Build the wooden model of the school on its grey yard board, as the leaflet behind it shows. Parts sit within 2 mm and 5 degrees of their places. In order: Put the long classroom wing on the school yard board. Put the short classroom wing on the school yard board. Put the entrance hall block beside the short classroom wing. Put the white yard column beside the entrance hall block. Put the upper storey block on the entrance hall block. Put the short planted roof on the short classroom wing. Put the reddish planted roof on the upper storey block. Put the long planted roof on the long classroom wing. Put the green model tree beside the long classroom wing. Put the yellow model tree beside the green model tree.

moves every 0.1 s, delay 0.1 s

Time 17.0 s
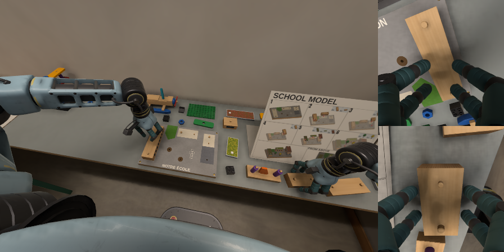C554 R615640285500600500500500400055t519463631i519535631m481535631r481465631e630553217 L461620327500600500413500550026t519521631i519479631m481480631r481521631e397543293

Ri500502500m500502500
Rt500505500i500495500m500495500r500505500
Rt500511500i500495500m500495500r500505500
Ri500495500m500495500r500505500
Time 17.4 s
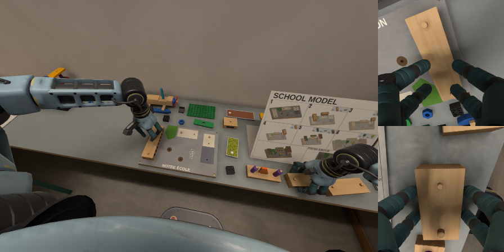C554 R615640285500600500500500400048t519468631i519532631m481532631r481468631e630553217 L461620327500600500413500550026t519521631i519479631m481480631r481521631e397543293

Rt500501500i500499500m500499500r500501500
Rt500508498i500483497m500483497r500516497
Rt500518494i500467489m500468489r500531490
Rt500527490i500458481m500458481r500540482
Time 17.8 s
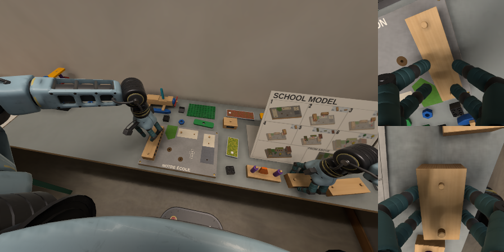C554 R615640285500600500500500400044t519470631i519531631m481530631r481470631e630553217 L461620327500600500413500550026t519521631i519479631m481480631r481521631e397543293

Ri500459482m500460482
hold
Ri500460482r500539483
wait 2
R500492499
R500481499
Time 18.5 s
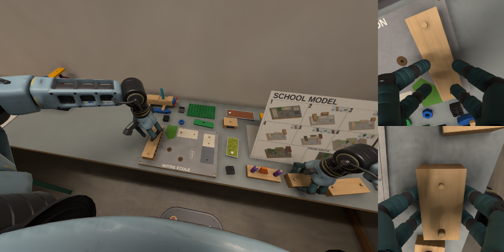C554 R615640285500600500500500400043t519471630i519530631m481530631r481471631e630553217 L461620327500600500413500550026t519521631i519479631m481480631r481521631e397543293

R499462500
R499446499
R499431500
R497425500 L499499499
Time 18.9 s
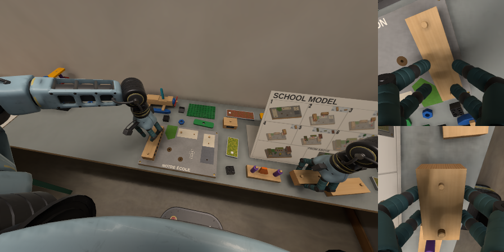C554 R615625285500600501500501400043t519471630i519530631m481530631r481471631e629553211 L461620327500600500413500550026t519521631i519479631m481480631r481521631e397543293

R488425505499501500500
R476432511
R458450520499501500500
R443470527499502500500
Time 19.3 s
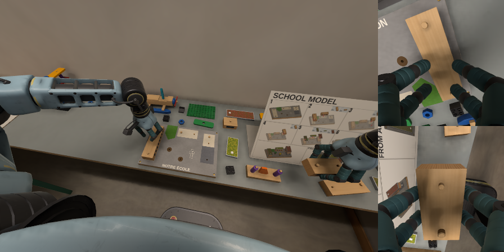C554 R609603289500600500499500400043t519471630i519530631m481530631r481471631e629551215 L461620327500600500413500550026t519521631i519479631m481480631r481521631e397543293

R432486532e500480562
R427495534500503500500
R426498534500503500500
R426499534500504501500
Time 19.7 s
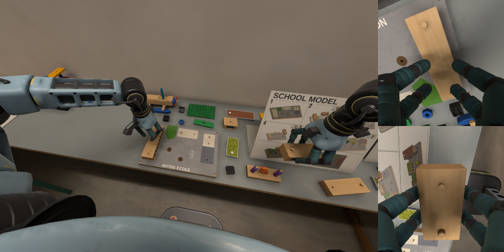C554 R587599299501600500496500400043t519471630i519530631m481530631r481471631e629544236 L461620327500600500413500550026t519521631i519479631m481480631r481521631e397543292

R426500534
R425500535501503501500
R425500535501503501500e459487569
R425500535501504501500e452488565
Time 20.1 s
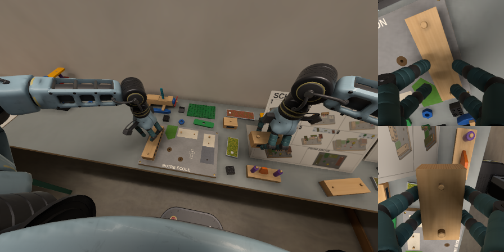C554 R563599311501600499493499400043t519471630i519530631m481530631r481471631e619539260 L461620327500600500413500550026t519521631i519479631m481480631r481521631e397543292

R425500535501504501500e446490560
R425500534501504501500
R425500534501504501500
R426500534
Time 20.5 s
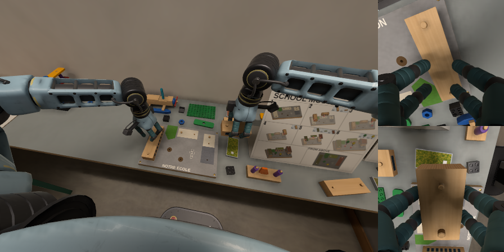C554 R539599323501600499488499401043t519471630i519530631m481530631r481471631e600537279 L461620327500600500413500550026t519521631i519479631m481480631r481521631e397543292

R426500534501503501500
R426501534501503501500
R428508534502503501500
R433519531502503501500
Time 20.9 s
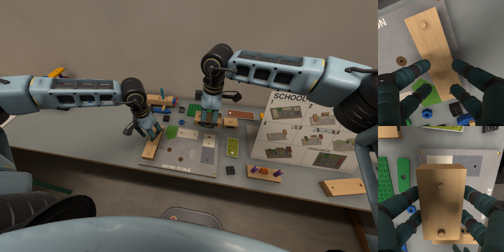C554 R515600334501600498485498401043t519471630i519530631m481530631r481471631e576539290 L461620327500600500413500550026t519521631i519479631m481480631r481521631e397543292

R449539523
R468558514
R485569506
R495570501
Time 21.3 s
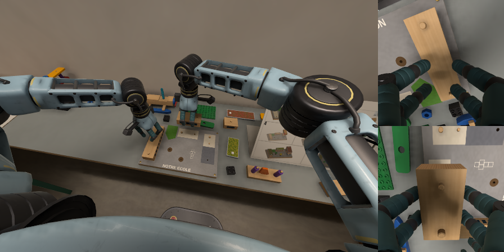C554 R502616340501600499483499401043t519471630i519530631m481530631r481471631e560548292 L461620327500600500413500550026t519521631i519479631m481480631r481521631e398543292

R499557499
R500541499
R500523499
R501510499
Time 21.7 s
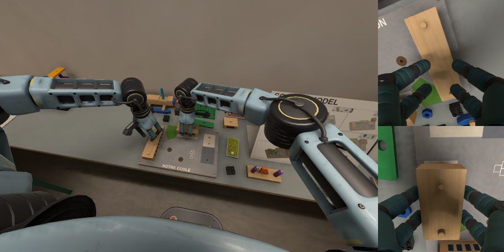C554 R501632341500600499483499401043t519471630i519530631m481530631r481471631e557557292 L461620327500600500413500550026t519521631i519479631m481480631r481521631e397543292

hold
hold
hold
hold
hold
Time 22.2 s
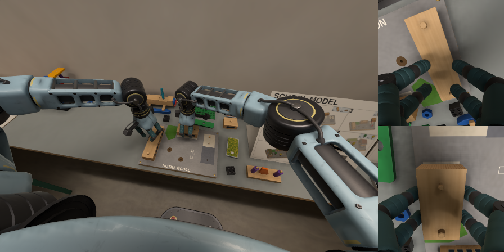C554 R501632341500600500483500401043t519471630i519530631m481530631r481471631e557557292 L461620327500600500413500550026t519521631i519479631m481480631r481521631e397543292

hold
R502498498
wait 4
R501501499
R501502499500500501500
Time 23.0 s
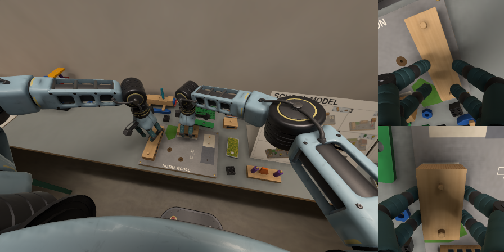C554 R501632341500600500483500401043t519471630i519530631m481530631r481471631e557557292 L461620327500600500413500550026t519521631i519479631m481480631r481521631e397543292

R500503498
R501503498
R501503498
R501503499
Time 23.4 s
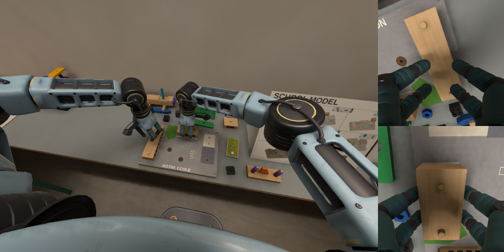C554 R501633340499600500483500401043t519471630i519530631m481530631r481471631e557558292 L461620327500600500413500550026t519521631i519479631m481480631r481521631e397543292

hold
hold
hold
hold
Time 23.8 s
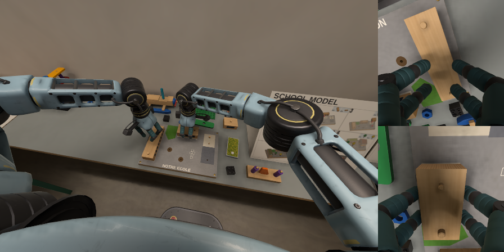C554 R501634341499600500483500401043t519471630i519530631m481530631r481471631e557558291 L461620327500600500413500550026t519521631i519479631m481480631r481521631e397543292

R501501498t500525492m500460482
R501502498
R501503498
R500503498
R500502499
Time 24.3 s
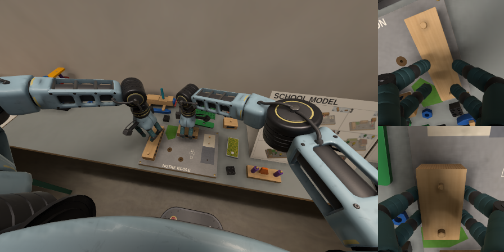C554 R501635340499600500483500401043t519471630i519530631m481530631r481471631e557559291 L461620327500600500413500550026t519521631i519479631m481480631r481521631e397543292

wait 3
Rt500513497i500478494m500478494r500521494
Rt500499500i500499500m500501500r500501500
Rt500498500i500502500m500502500r500498500
Rt500496500i500504500m500504500r500496500
Rt500494500i500506500m500506500r500494500
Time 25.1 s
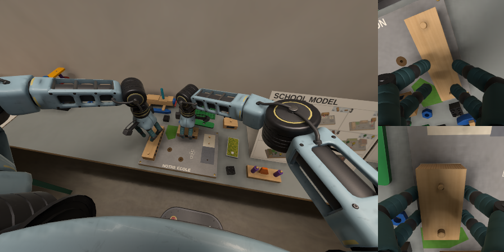C554 R501636341499600500483500401048t519468631i519532631m481532631r481468631e557559291 L461620327500600500413500550026t519521631i519479631m481480631r481521631e397543292

Rt500494500i500506500m500506500r500494500
Rt500496500i500503500m500504500r500496500
Rm500501500
hold
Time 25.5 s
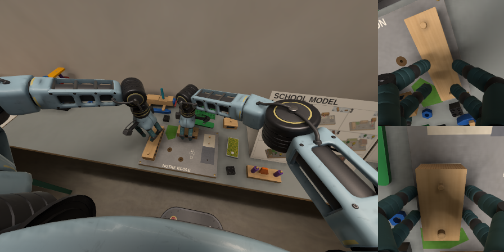C554 R501636340499600500483500401058t519463630i519537631m481537631r481463631e557559291 L461620327500600500413500550026t519521631i519479631m481480631r481521631e397543292

hold
R501492498t500496500i500504500m500504500r500496500
R503482499
R512468502500499500500i500504500r500496500
R525460505
R544464510
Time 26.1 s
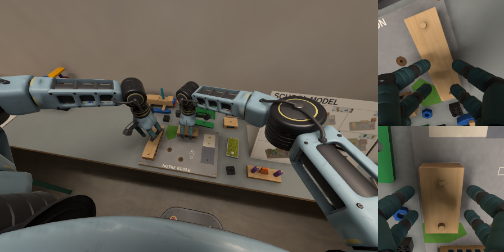C554 R503629341499600500484500401065t519459631i519541631m481541631r481459631e561554292 L461620327500600500413500550026t519521631i519479631m481480631r481521631e397543292

R561475514500499500500
R572487518t500500501
R576495519500498500500
R576498519500498499500
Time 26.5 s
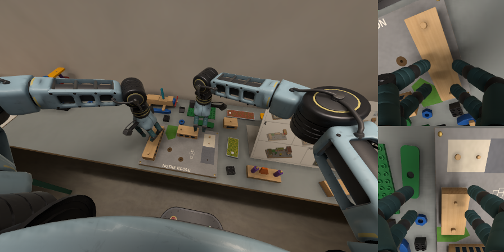C554 R522622346499600500485500401066t519459631i519541631m481541631r481459631e576551291 L461620327500600500413500550026t519521631i519479631m481480631r481521631e397543292

R576500519500498499500
R573504518
R567509516500499499500
R550513511
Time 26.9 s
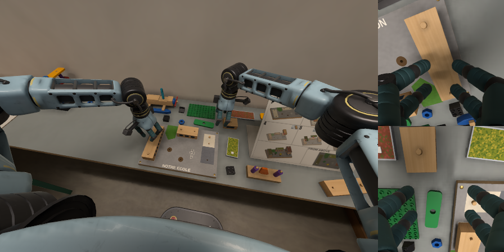C554 R546622353499600500487500401066t519459631i519541631m481541631r481459631e586552288 L461620327500600500413500550026t519521631i519479631m481480631r481521631e397543292

R531515507
R515512503
hold
hold
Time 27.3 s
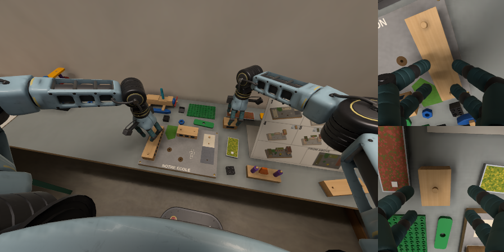C554 R557627356500600500487500401066t519459631i519541631m481541631r481459631e587554287 L461620327500600500413500550026t519521631i519479631m481480631r481521631e397543292

hold
hold
R500506499
R500513500
R501525501
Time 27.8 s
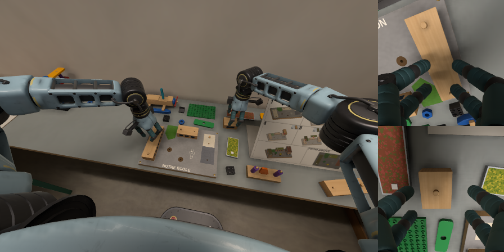C554 R557628356500600500487500401066t519459631i519541631m481541631r481459631e586555287 L461620327500600500413500550026t519521631i519479631m481480631r481521631e397543292

R501531502i500499500m500499500r500501500
R501532501t500504500i500492500m500492500r500508500
R500526500t500502500i500498500m500498500r500502500
R500516499t500506499i500491499m500491499r500510499
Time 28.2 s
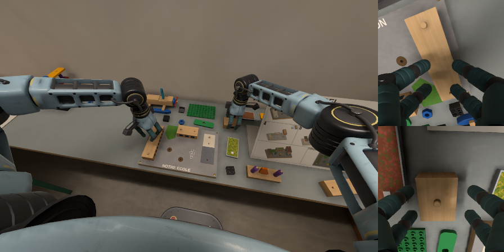C554 R557638357500600500487500401062t519460631i519538631m481538631r481461631e583561288 L461620327500600500413500550026t519521631i519479631m481480631r481521631e397543292

Rt500500499i500502500m500502500r500499500
Rt500499500r500498500
Rt500505500i500495500m500495500r500505500
Rt500509500i500495500m500495500r500505500
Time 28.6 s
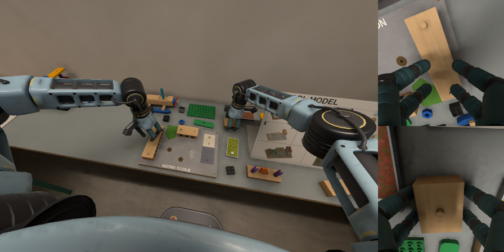C554 R557641357500600500487500401060t519462631i519537631m481537631r481463631e582562288 L461620327500600500413500550026t519521631i519479631m481480631r481521631e397543292

Rt500510500i500495500r500505500
Rt500499500i500499500m500501500r500500501
Rt500509498i500484497m500484497r500515497
Rt500519495i500468491m500468491r500530491
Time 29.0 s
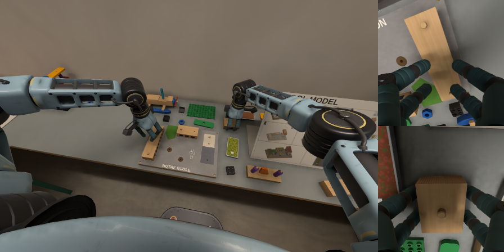C554 R557641357500600500487500401052t519466631i519534631m481535631r481466631e582562288 L461620327500600500413500550026t519521631i519479631m481480631r481521631e397543292

Rt500528491i500458483m500457483r500541483
Rm500459483
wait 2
R501492499
R501483498
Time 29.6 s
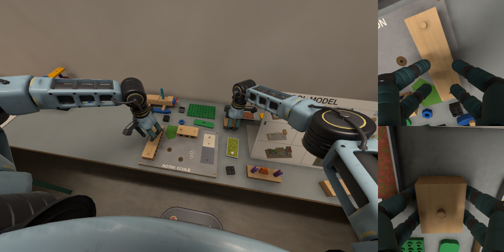C554 R557641357500600500487500401047t519468630i519532631m481532631r481469631e582562288 L461620327500600500413500550026t519521631i519479631m481480631r481521631e397543292

R500466498500501500500
R497452495500505500500
R487448487500521500500e514467497
R477453477500538500500
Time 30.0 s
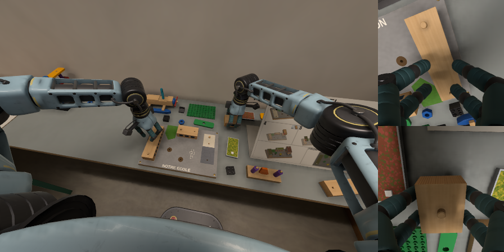C554 R556630356500600500484500401047t519468630i519532631m481532631r481469631e587554287 L461620327500600500413500550026t519521631i519479631m481480631r481521631e397543292

R468468470500552500500
R463481466499558501500
R462492465499560501500
R462498465499560501500
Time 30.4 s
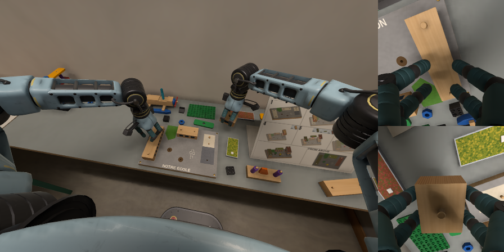C554 R546620347500600501434501425047t519468630i519532631m481532631r481469631e590547286 L461621327500600500413500550026t519521631i519479631m481480631r481521631e397543292

R462503465499561501500
R462508465499560501500
R465520468499554501500
R470532472500544501500
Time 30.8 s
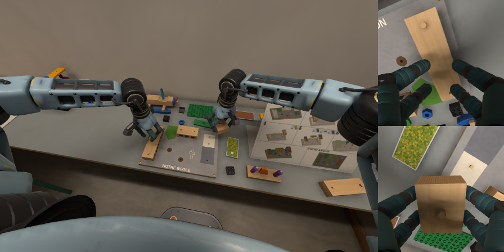C554 R534621336500600500401500484047t519468630i519532631m481532631r481469631e588546287 L461621327500600500413500550026t519521631i519479631m481480631r481521631e397543292

R481534481500529500500e488512505
R490529489e490510504
R497517496
R500508498500501501500
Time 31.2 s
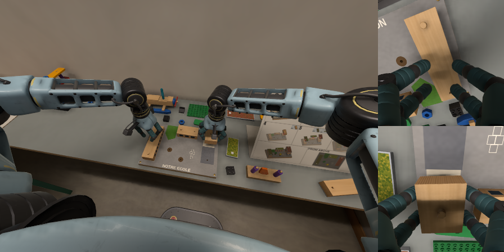C554 R527631331500600500401500516047t519468630i519532631m481532631r481469631e585549288 L461620327500600500413500550026t519521631i519479631m481480631r481521631e397543292

hold
hold
hold
R500501499500501500500
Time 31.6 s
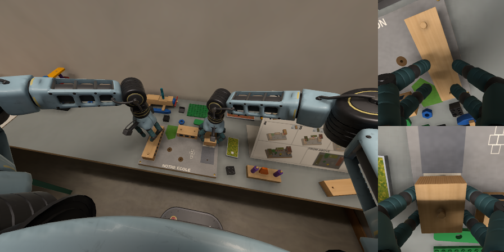C554 R527632330500600500401500517047t519468630i519532631m481532631r481469631e585549288 L461620327500600500413500550026t519521631i519479631m481480631r481521631e397543292

R499503499501502501500
R499504499
R500504499
R501504499500500500500
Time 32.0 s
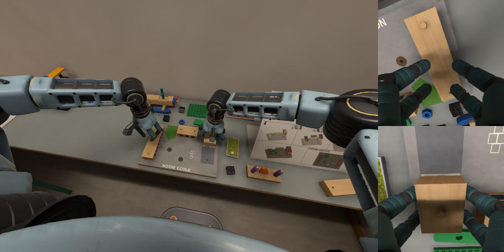C554 R527634331499600501402499518047t519468630i519532631m481532631r481469631e585550288 L461620327500600500413500550026t519521631i519479631m481480631r481521631e397543292

R501503499
hold
hold
hold
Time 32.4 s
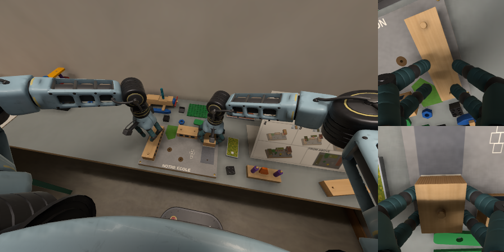C554 R527635331499600501402499518047t519468630i519532631m481532631r481469631e585550288 L461620327500600500413500550026t519521631i519479631m481480631r481521631e397543292

R500501499
R500503499
R500504499
R501504499
hold
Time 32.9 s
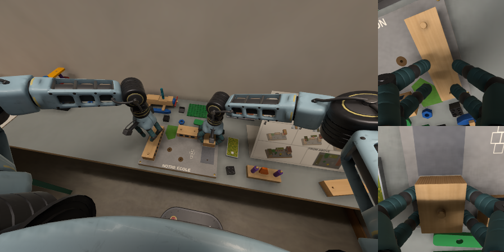C554 R527636331499600501402499518047t519468630i519532631m481532631r481469631e584551288 L461620327500600500413500550026t519521631i519479631m481480631r481521631e397543292

hold
Rt500520495i500468489m500468489r500531489
Rt500507499i500489498m500489498r500511498
Rt500499500i500501500m500501500r500499500
Rt500497500i500503500m500503500r500497500
Rt500495500i500505500m500505500r500495500
Rt500494500i500506500m500506500r500493500
Rm500504500
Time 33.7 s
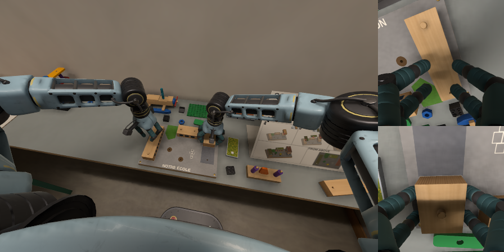C554 R527636331499600501402499518055t519464630i519536631m481536631r481465631e584551288 L461620327500600500413500550026t519521631i519479631m481480631r481521631e397543292

Ri500502500m500502500r500497500
Rt500499501
hold
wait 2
R500491499t500498500i500502500m500502500r500497500 L501493500
